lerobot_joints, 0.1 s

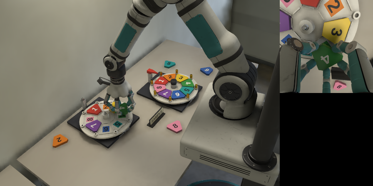R joints 1 29 118 0 33 145, 519 -6 92, 0 0 -100, -83 -56 0, 58, tips 0 -40 146, 31 -11 146, 20 29 146, -21 29 146, -31 -10 146. Torso joints 708. Base. Camera -21 733 912, 40 -66 -63, -89 -46 -7
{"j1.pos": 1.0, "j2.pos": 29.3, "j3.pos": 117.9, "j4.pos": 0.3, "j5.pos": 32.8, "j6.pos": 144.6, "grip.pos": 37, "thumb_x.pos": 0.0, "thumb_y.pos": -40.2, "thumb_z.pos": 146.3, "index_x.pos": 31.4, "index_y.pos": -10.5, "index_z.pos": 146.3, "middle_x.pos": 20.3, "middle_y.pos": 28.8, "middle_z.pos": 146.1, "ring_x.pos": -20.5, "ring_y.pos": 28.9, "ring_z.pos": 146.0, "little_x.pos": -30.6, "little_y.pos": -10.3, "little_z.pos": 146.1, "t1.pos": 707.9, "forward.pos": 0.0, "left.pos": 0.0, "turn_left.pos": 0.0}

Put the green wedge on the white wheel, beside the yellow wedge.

{"j1.pos": 1.1, "j2.pos": 29.5, "j3.pos": 117.8, "j4.pos": 0.3, "j5.pos": 32.5, "j6.pos": 145.6, "grip.pos": 27, "thumb_x.pos": 0.0, "thumb_y.pos": -30.2, "thumb_z.pos": 143.3, "index_x.pos": 16.4, "index_y.pos": -5.3, "index_z.pos": 140.6, "middle_x.pos": 16.3, "middle_y.pos": 15.8, "middle_z.pos": 141.1, "ring_x.pos": -16.5, "ring_y.pos": 15.9, "ring_z.pos": 141.0, "little_x.pos": -16.6, "little_y.pos": -6.3, "little_z.pos": 140.1, "t1.pos": 708.0, "forward.pos": -0.2, "left.pos": 0.0, "turn_left.pos": 0.0}
